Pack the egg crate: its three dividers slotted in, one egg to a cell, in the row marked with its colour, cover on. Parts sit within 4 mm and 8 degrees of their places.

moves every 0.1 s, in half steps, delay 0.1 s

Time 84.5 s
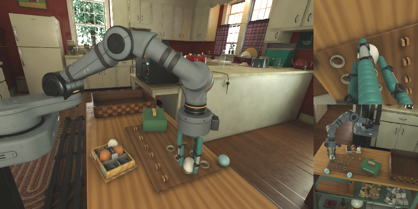C520 R533592356506600505437508423046e476499369

R487494537532482489500
R490494538532482489500
R488496539532482487500
R487496537533482486500
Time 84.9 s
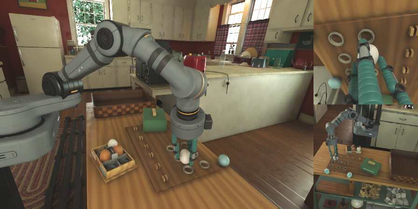C520 R531591365513595530450532420046e472496364

R485500538534482488500
R488504535532482489500
R490510529528482489500
R491514522524484491500
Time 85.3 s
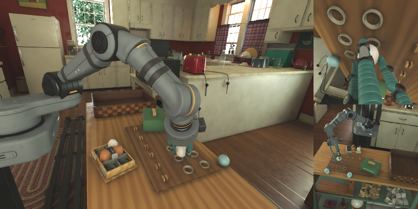C520 R528591373516583553465555424046e471499358

R494510512515492495500
R499504503505498497500
hold
hold
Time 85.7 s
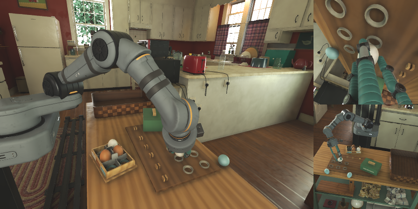C520 R527593375516577561471563428046e473503354

hold
R500508500
R499516503498502501500
R499518503
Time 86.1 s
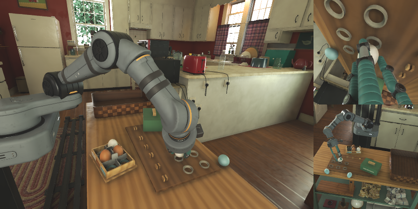C520 R527594375516578561471563428046e473503354

R499514503
R500510500
R500506500
hold
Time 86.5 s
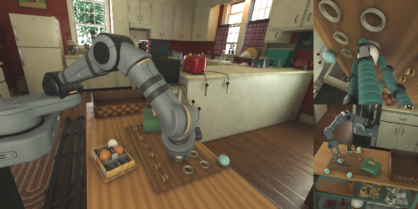C520 R527597376516578561470562428046e473504354

R500500500500500500509
hold
hold
hold
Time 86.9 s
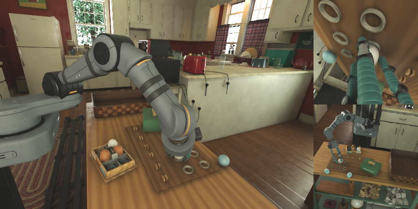C520 R527597376516578561470562428055e473505354

hold
hold
R498490492496498500509
R495480485488496499507
R492478488478494500500
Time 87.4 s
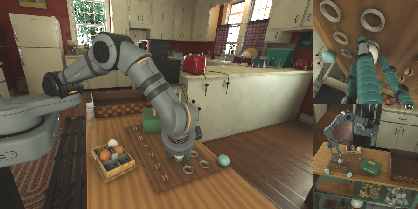C520 R527596374516579559471561426057e473504354

R492484497468492498500e479468548
R495490507463488498500e473474564
R494494510462488498497e478474564
R494494512462488498500
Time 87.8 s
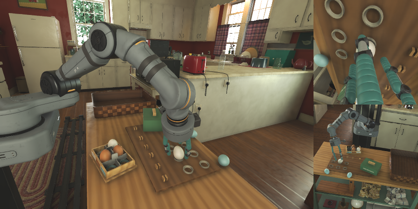C520 R525592374514591540477542412061e468497363

R495496513462488498500
R496494515462488498500
R494496514462488498496
R495498513462488498500
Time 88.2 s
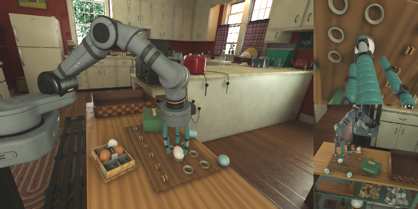C520 R524592377513598514486516402058e464492377

R497496512463490498500
R498496514463488498500
R495498513462488498500
R496498515461488497500
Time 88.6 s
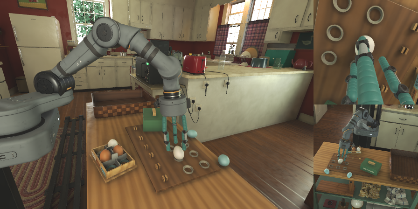C520 R523591379515598488495489401055e461491389

R496498515461490497500
R495496513462490498500
R497498512462488498500
R499498512462488498500
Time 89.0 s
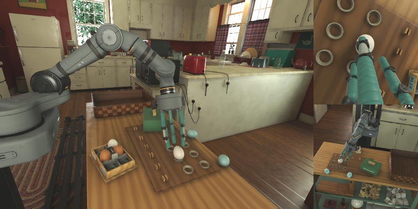C520 R523590383518591463502462408055e458494402

R498498514462490498500
R499500512463490498500
R498502510468490498500
R500502504481494498500
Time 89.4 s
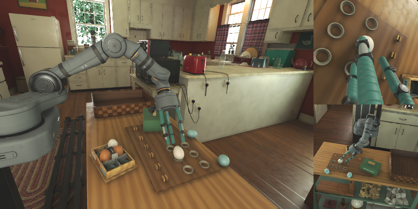C520 R523590385524578441508438422055e458500413

hold
hold
hold
hold
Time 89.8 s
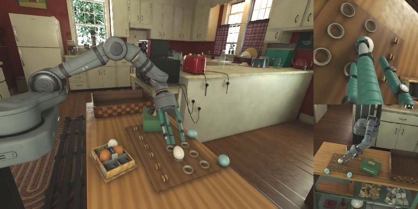C520 R523590386525574438509434425055e457503416

R505510491497504504491
R511520481496506506485
R514524478497506504500
R511518481
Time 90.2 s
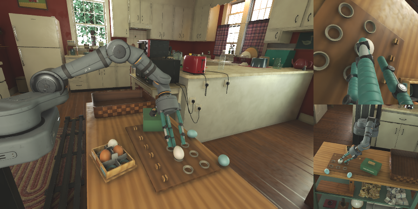C520 R525592383521574436509433426046e461505416

R506510490
R505506496
hold
hold
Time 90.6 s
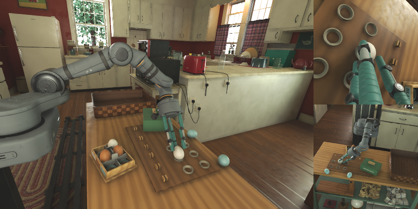C520 R526595381521573435508433426040e463508415

R499500498500500500492
hold
hold
hold
hold
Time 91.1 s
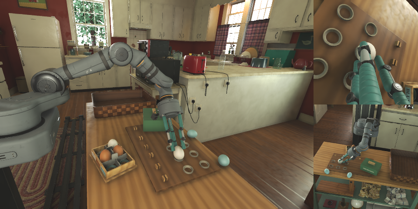C520 R526595381521573436508433426035e463508415

hold
R500500500500500500496
hold
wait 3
R496482500504496503500e488486494
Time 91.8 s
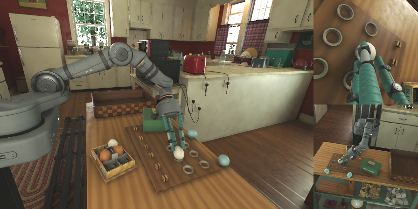C520 R526595381521574436508433426034e463508415

R485462501507492505500e474460488
R457452498516486510500e450434475
R429454496521482516500e432414464
R413460495525480519500
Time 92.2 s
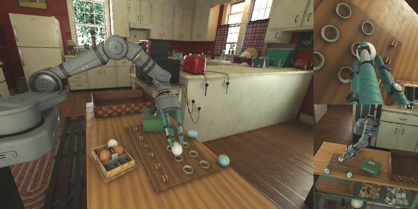C520 R522589381522578441515438423034e457500412

R406470494524478522500
R404476495524478522500
R402480494526478521500
R400482495526478521500
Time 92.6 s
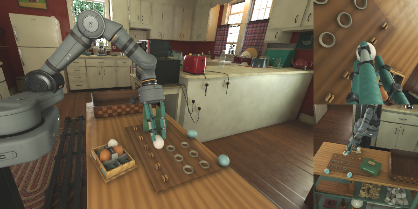C520 R505582380519589458534454418034e440482403

R402484494524478522500
R402488494524478522500
R400490495526478521500
R399490493526478521500
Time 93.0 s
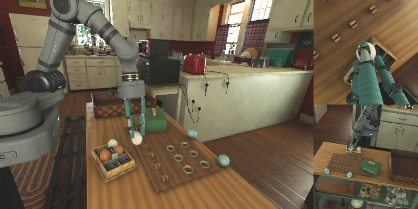C520 R481578379511597480555477420034e425471395

R399492493525478524500
R403498496524478522500
R410502497523480520500
R429508496519484516500
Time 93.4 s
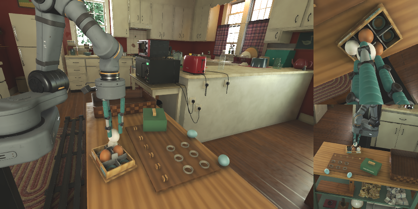C520 R459577378499600499570500428034e415466390

R453512498513488514500
R478510500
R493504499
hold
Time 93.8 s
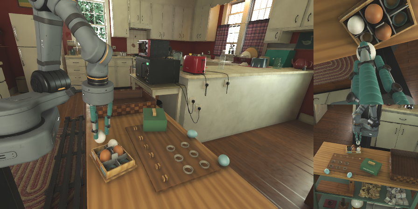C520 R448579377490599509575513435034e415466388

hold
hold
R500516500498500501500
R500534500496500500500
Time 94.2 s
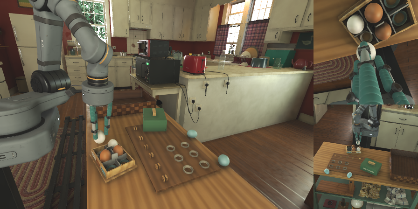C520 R448579377490599508575513435034e415466388

R501538502
R500534500497500499500e516514492
R499532498
R498530501
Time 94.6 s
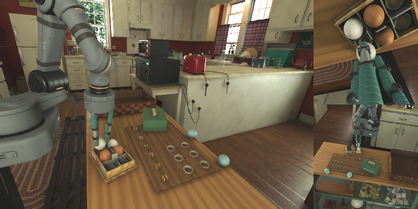C520 R448587377489599506575512435034e420468386

R501528502
R500526500
R499518498
R500508500500500500500
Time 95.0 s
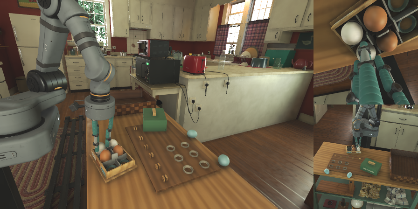C520 R448593377489599506575512435034e424471385

hold
R500500500500500500510
R500500500500500500504
hold
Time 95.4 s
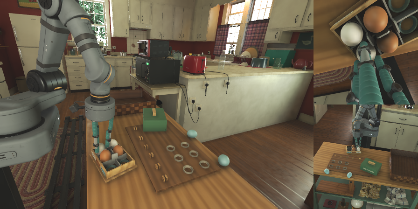C520 R448594378489599506575512435036e425471384

hold
hold
hold
R503480501
R513464505500500500505
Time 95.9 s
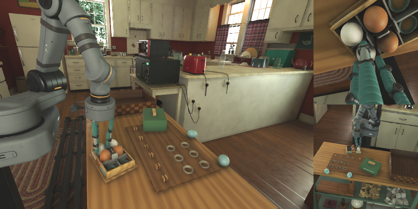C520 R448593378489599506575512435039e425471384

R544466519501502497500
R576478533503504496509
R597486540503506496500
R602492542505506496506
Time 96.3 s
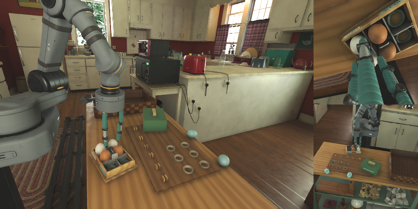C520 R460587382491599507574511434049e425470387

R602496542505506496500
R602496542506506495506
R603498544506506495500
R603500544505506493507
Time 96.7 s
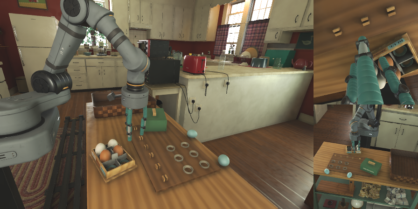C520 R482585391494599510571511431058e439474389

R605500543504506494500
R605500543504506494506e562540513
R605502543505506493500
R603504544505506493500
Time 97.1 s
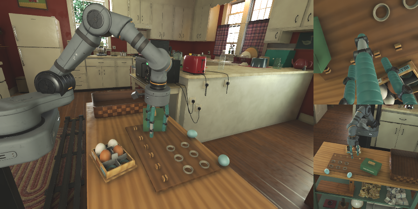C520 R504585400497599512568511428067e453482392

R605504543505506493500
R605506543505506493500
R602508542505506493500
R602508542505506493500
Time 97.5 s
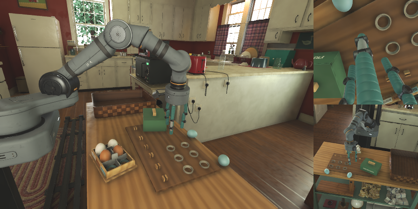C520 R526586409501599515565510425067e468492394

R600510541505506493500
R592514538505506493500
R570518531
R548516521
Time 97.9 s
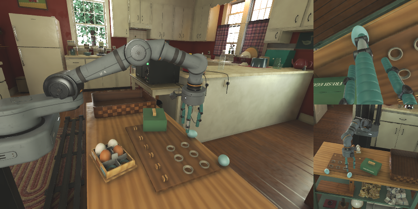C520 R546588417505598517563510423067e483505395

R528510511503502496500
R511504504
hold
hold
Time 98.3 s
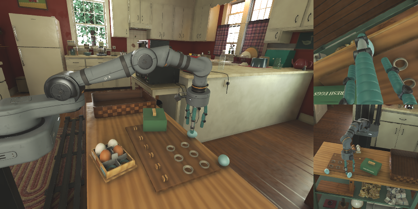C520 R550590419506598518562510422067e489512395

hold
hold
hold
R501516502500500500494
R502530504500498500489
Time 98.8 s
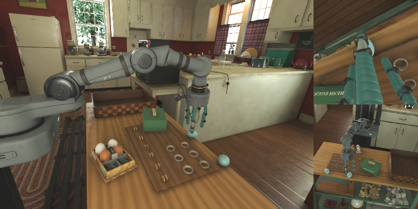C520 R551590419506598518562510422067e488512395

R503536505
R503530505500500500493
R502526504
R502522504e498518505
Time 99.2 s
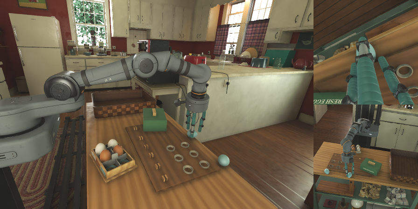C520 R551597420506598518563510423053e489515395

R502516504
R501510502
hold
hold
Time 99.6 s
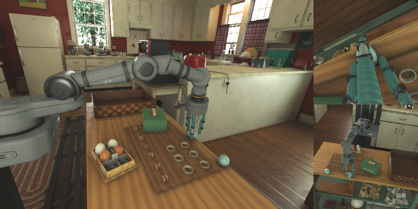C520 R551601421506598518563510423053e490518396

R500500500499500498492
hold
hold
hold
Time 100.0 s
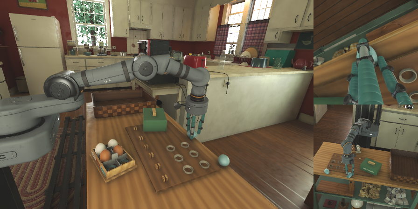C520 R551601421507598518563510423047e489518396

hold
hold
R500500500
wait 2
R498486496498506496500
R495474489495512494500
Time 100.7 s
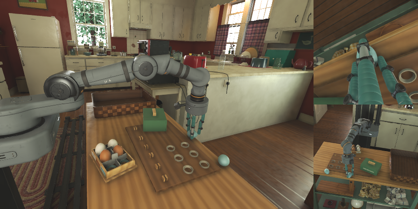C520 R551601421507598518563510423046e489518396

R489470481490520489500
R485478469487528486500
R483484464485532483500
R482488462485532483500
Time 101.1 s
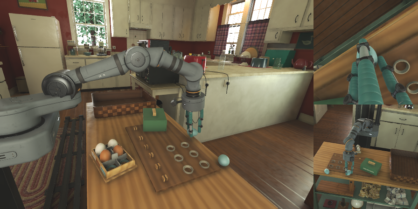C520 R549596417516598510551501414046e481510400

R480490463483532484500
R481492460483534484500
R481492460483534484500
R481492460483532484500
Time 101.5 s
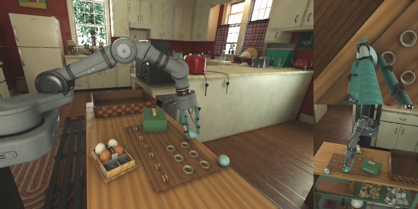C520 R545593408529595494528485405046e468504404

R481494460483532484500
R479496461483532484500e461516521
R478496459483532484500
R478496459483534484500
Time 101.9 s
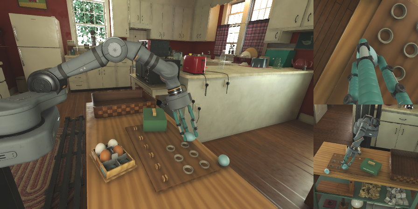C520 R541592400537590476503473404046e459504408

R480496459485534483500
R481498460485532483500
R478498459483532484500
R478498459483534484500
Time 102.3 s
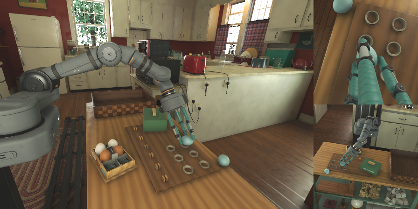C520 R537591391540581458477465409046e453508411

R479500461483534484500
R478502459483532484500
R477504462485532483500
R477504462485532483500
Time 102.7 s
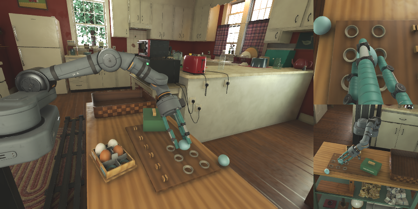C520 R532591383537570440451459423046e452515414

R481510469486530485500
R486514476488524488500
R492510488492514493500
hold
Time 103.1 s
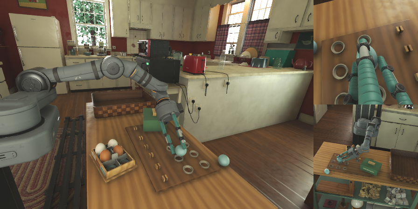C520 R528593376530560426432459439046e454523416

hold
hold
hold
R500508500
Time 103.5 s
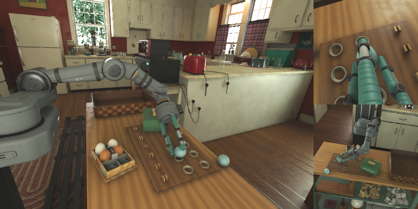C520 R527593376529559425430460441046e455524416

R498514501500502500500
R499514503
R502512504
R499510503
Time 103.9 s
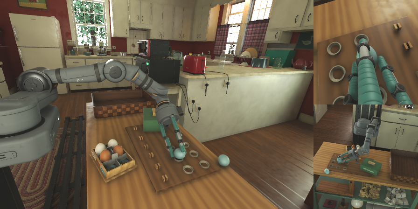C520 R527596376529559424429460442046e456525417

R499506503
hold
R500502500500500500510
hold
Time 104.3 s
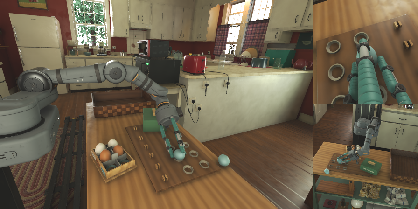C520 R527597376529559424429460442046e456526417

hold
hold
hold
hold
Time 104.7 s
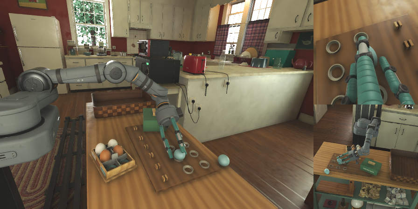C520 R527597376529559424429460442057e456527417

hold
hold
hold
R497490508504498500508
